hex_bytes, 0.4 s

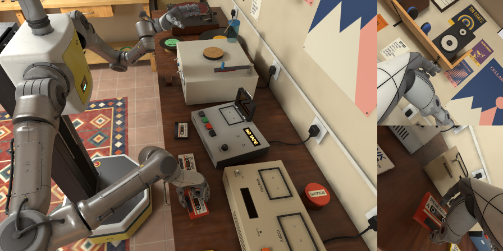R 23 766 365, 12 92 -37, 97 -3 24, 38, tips 12 13 134, 17 88 135, 7 47 69, -11 45 62. L 2 429 1056, 76 -17 -63, -56 30 -77, 104, tips 9 10 133, 25 -112 135, 7 -113 135, -11 -113 131. Camera 826, 0 73 68, 100 0 0

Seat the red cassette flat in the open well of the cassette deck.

8F19563F27EE8037E6C6F80080080080080080080080080080080E7F9800800800800800800000800800800800800800800800800800800800
